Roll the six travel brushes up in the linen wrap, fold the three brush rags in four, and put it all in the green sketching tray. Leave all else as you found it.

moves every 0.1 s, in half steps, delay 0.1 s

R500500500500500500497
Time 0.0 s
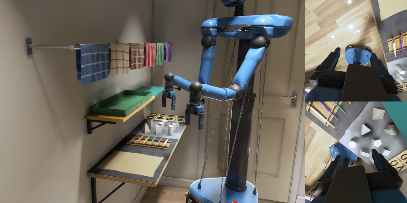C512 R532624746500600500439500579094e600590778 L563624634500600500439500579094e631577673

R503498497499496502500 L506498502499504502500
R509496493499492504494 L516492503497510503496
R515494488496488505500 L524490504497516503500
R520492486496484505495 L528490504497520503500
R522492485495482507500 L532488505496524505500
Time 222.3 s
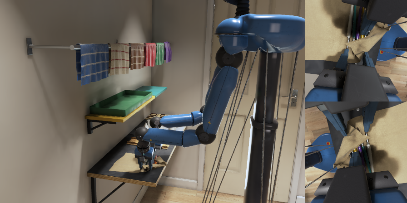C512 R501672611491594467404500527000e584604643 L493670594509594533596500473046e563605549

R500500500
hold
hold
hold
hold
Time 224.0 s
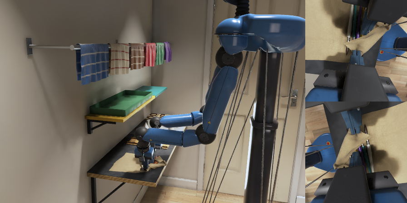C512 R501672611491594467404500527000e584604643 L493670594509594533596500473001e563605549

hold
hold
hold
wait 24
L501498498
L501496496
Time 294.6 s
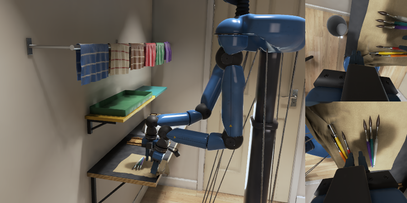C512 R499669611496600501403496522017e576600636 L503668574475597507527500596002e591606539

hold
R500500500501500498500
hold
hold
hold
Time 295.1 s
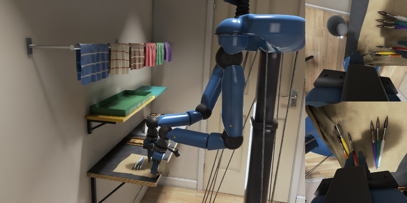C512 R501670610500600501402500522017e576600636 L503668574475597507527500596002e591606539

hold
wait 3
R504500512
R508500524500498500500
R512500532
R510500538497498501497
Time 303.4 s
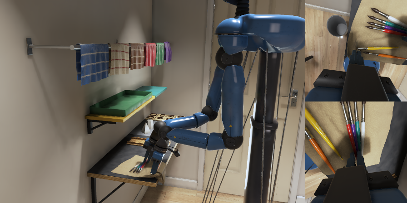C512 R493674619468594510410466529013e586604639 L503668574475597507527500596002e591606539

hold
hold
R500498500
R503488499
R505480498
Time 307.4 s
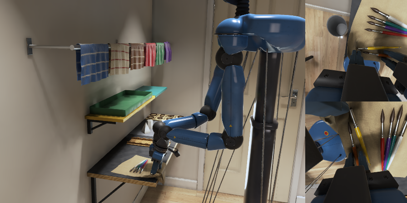C512 R510675602498600495404500527018e583603636 L503668574475597507527500596002e591606539

hold
hold
hold
hold
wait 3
R499488502 L500498500509500499500
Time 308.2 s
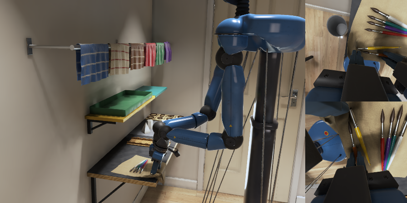C512 R510675602498600495404500527010e583603636 L503668574475597507527500596002e591606539

R497478503 L501498498518500498500
R497474503 L501498498521500495500
R495474502 L499498497524500494500
R486478504502500501500 L499498497524500494500
R473484505 L499500497521500495500
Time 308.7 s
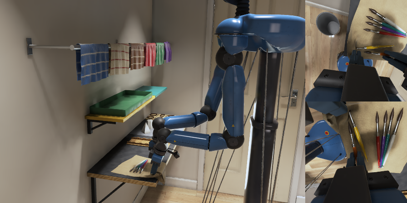C512 R508670603498600495404500527010e583603637 L503668574479595524526482595002e592606540

R463486508501502503500 L499500497521500495500
R454488509502506505500 L499498497521500495500
R452490508502506507500 L499498496519500494500
R453494507500506506500 L499500496517500493500
R454500509501508504500 L501500498517500495500
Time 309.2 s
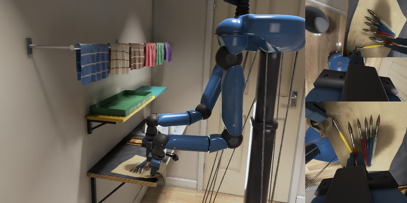C512 R497666605494600497405496531010e576600635 L503668573484589542525462589002e591606542

R454506509501510503500 L500500500517500495500
R460510505501510503500 L498500499514500496500
R469512504501508503500 L499500497510500497500
R484510503 L501498498505500498500
R496510501 L502498501
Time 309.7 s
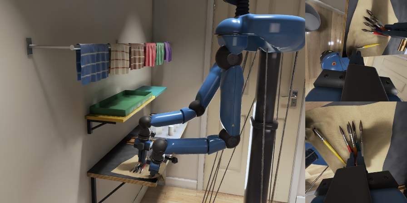C512 R486669607492600498408493538010e566595633 L502668573487584553523451584002e589607543

R500510500
R500508500
R497506501
R498506499
R500504500
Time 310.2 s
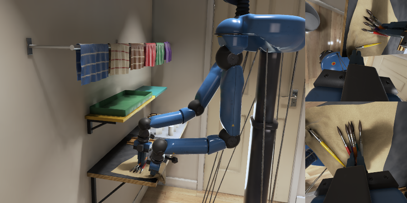C512 R486671607492600498408493538010e565594633 L503668573488584553523450584002e589607543

hold
hold
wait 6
R502502501
R502504501500502500500
R502504501
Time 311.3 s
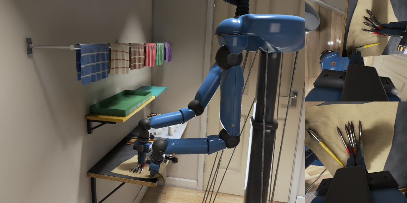C512 R486672607492600498408493538010e564594633 L503668573488584553523450584002e589607543

hold
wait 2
R500500500500500500510
R500500500500500500508
hold
R500498500
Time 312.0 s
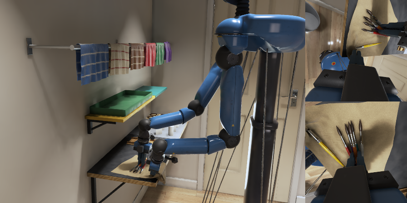C512 R486673607492600498408493539013e564594633 L503668573488584553523450584002e589607543

hold
hold
hold
hold
hold
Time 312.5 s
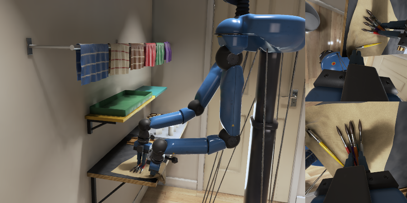C512 R486672607492600498408493539018e564594633 L503668573488584553523450584002e589607543

hold
R500492500500500500503
R499486497498500499504
R499486497499498497500
R498488495499498497520
R495492490499500497500
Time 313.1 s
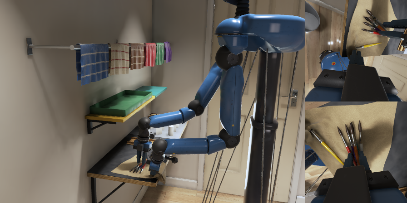C512 R486670607493600498408494538022e564594633 L503668573488584553523450584002e589607543

R495496485499500497519
R492498480501498496500
R489498477501498496518
R490498475499498496500
R493500478499498496503
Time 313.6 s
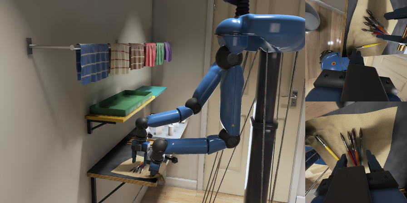C512 R484669602495600497407497537068e559591630 L503668573488584553523450584002e589607543

R493502483
R495508485501500498500
R498512489503500497500
R499514491
R499516496
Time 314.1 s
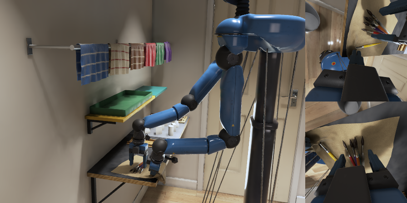C512 R482671598499600498407500537071e553585626 L503668573488584553523450584002e589607543

R500514500
R500512500
R500510500
hold
hold
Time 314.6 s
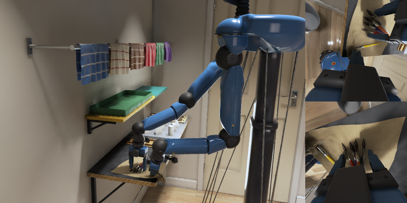C512 R482675597499600499407500537071e550581624 L503668573488584553523450584002e589607543

R500500500
hold
R500500500500500500497
hold
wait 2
R500498500500500500497
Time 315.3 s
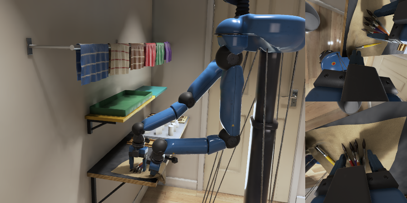C512 R482675597499600499407500537068e550581624 L503668573488584553523450584002e589607543

hold
R500500500500500500497
hold
R500498500500500500497
hold
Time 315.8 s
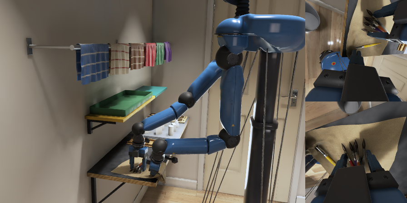C512 R482675597499600499407500537059e549581624 L503668573488584553523450584002e589607543

R502500501500500500497
hold
R500500500500500500497
hold
R500500500500500500497
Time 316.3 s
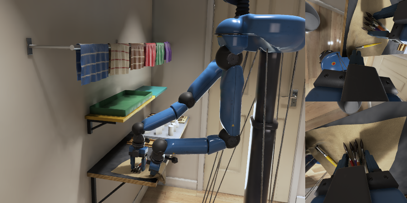C512 R482675597499600499407500537053e550581624 L503668573488584553523450584002e589607543

hold
R500498500500500500497
hold
R500500500500500500497
hold
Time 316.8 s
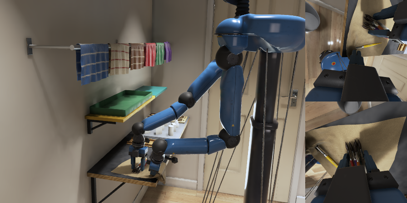C512 R482675597499600499407500537044e549581624 L503668573488584553523450584002e589607543

hold
hold
hold
hold
hold
hold
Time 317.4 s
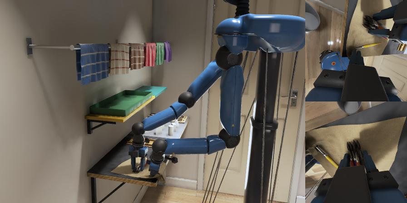C512 R482675597499600499407500537044e549581624 L503668573488584553523450584002e589607543

hold
R500498500500500500508
hold
R502500501
hold
hold
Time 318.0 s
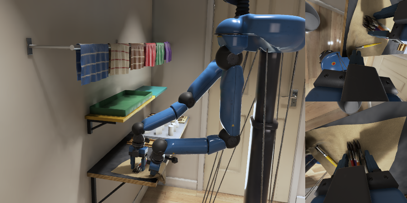C512 R482675597499600499407500537052e550581624 L503668573488584553523450584002e589607543

hold
R500492500
R500484500
R500482500
R500480500
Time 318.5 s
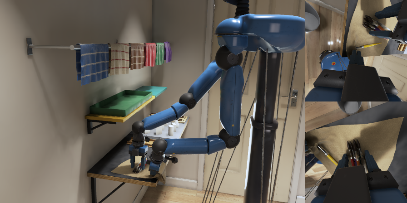C512 R482673597499600499407500537052e551583625 L503668573488584553523450584002e589607543

R500480500
R503484499498500499497
R507488498498496499500
R513490498498492499500
R525492496497488501500
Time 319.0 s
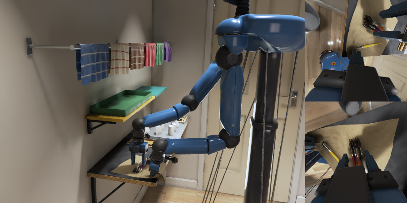C512 R483668597499600498406500535051e554586626 L503668573488584553523450584002e589607543

R534492495497484501497
R537494496497482501500
R536498494497482501497
R539506493498480499500
R541512491498480499497
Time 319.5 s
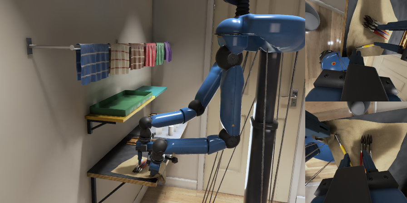C512 R492667595499600495402500519043e564593629 L503668573488584553523450584002e589607543

R539514493500482500500
R530514494500486500497
R517508495500492500500
R507502498500496500497
hold
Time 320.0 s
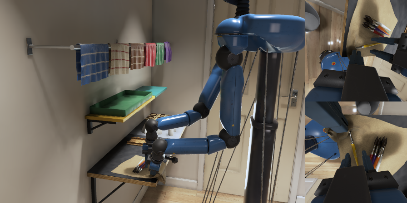C512 R500670594499600495400500506034e572597630 L503668573488584553523450584002e589607543

R500500500500500500497
hold
R500500500500502500497
hold
R500500500500500500497
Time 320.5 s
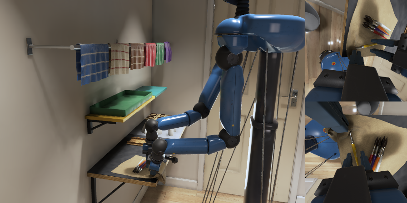C512 R500670594500600495400500507028e572597630 L503668573488584553523450584002e589607543

hold
R500498500500500500497
R500502500
R500508500502500501500
R503514499503500499500
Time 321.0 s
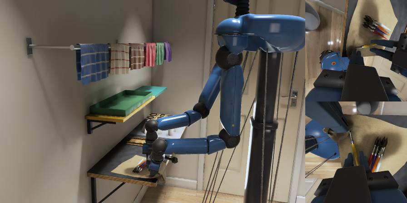C512 R500671594500600495400500506022e572597630 L503668573488584553523450584002e589607543

R503516499504500499500
R503516499504500499497
R503514499
R503510499
hold
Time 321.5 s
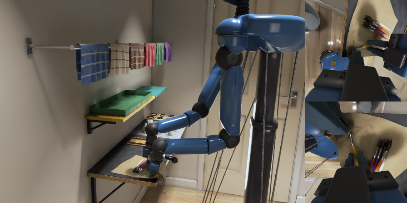C512 R501675593500600498400500506019e570596629 L503668573488584553523450584002e589607543

hold
hold
R500500500502500501481
hold
R500498500
hold
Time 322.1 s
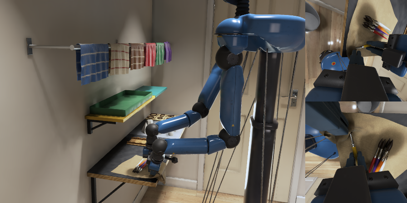C512 R501675593500600498400500506011e570596628 L503668573488584553523450584002e589607543

hold
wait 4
R499500502
R499498504
R501496504
R502496507498498499500
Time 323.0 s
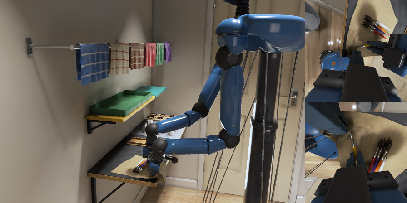C512 R501675594500600498400500506010e570596629 L503668573488584553523450584002e589607543

R501498509
R501498509
R501498509
R500500511
R502500511
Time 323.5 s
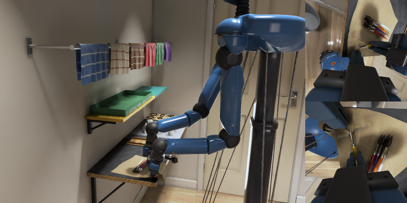C512 R501675596500600498400500506010e571597630 L503668573488584553523450584002e589607543

R502500511
R500498511
R500498511
R500500513
R502500513
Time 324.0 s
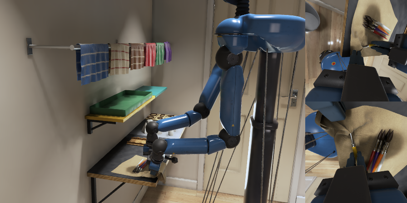C512 R501674599500600497400500505010e573598632 L503668573488584553523450584002e589607543

R502500511
R500500511
R500498511
R500498511
R500500511
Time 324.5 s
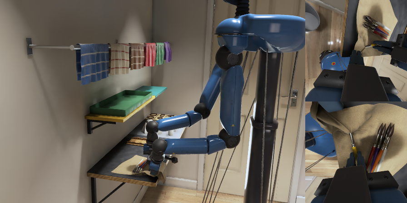C512 R501674602500600497400500505010e574599633 L503668573488584553523450584002e589607543

R500500511
R501500509
hold
hold
R500498500502502501500
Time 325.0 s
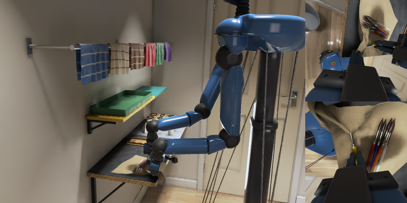C512 R501675604500600497400500505010e574599634 L503668573488584553523450584002e589607543

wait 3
R499500502
hold
hold
L499500496
L500502494
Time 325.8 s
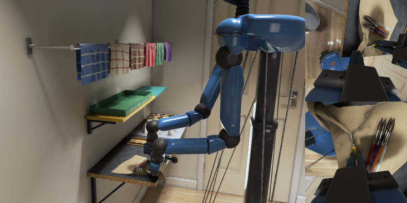C512 R501674604500600498400500506010e574599634 L503668573488584553523450584002e589607543

L500502494
L498502493
L497502490
L497502490
L499502491
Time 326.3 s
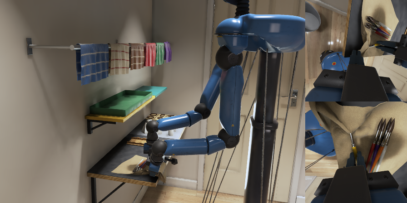C512 R501674604500600498400500506010e574599634 L502669571488584553523450584002e588607543

L500502489
R502500501500500500500 L500500489500502500500
L499500491
R499500502 L498502493
hold
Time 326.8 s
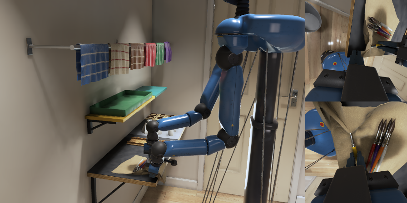C512 R502674604500600498400500506010e574599634 L502669568488583554524450583002e587607543

hold
hold
L501500496
hold
hold
hold
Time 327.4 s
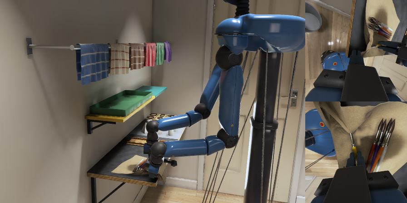C512 R502674604500600498400500506010e574599634 L501669568488583554524450583002e587607544

hold
hold
hold
L501500496
L500500494
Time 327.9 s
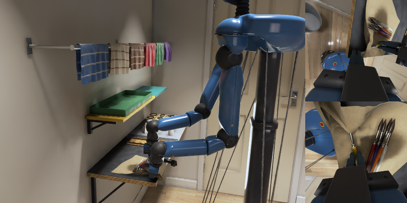C512 R502674604500600498400500506010e574599634 L501669568488583554524450583002e587607544

L500500494
L500500494
L501502492
L501502492
L501500492
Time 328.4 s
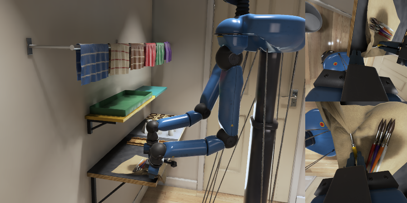C512 R502674604500600498400500506010e574599634 L501670567488583554523450583003e587607544

L501500492
L501502490
L501502490
L501502492
L501502492
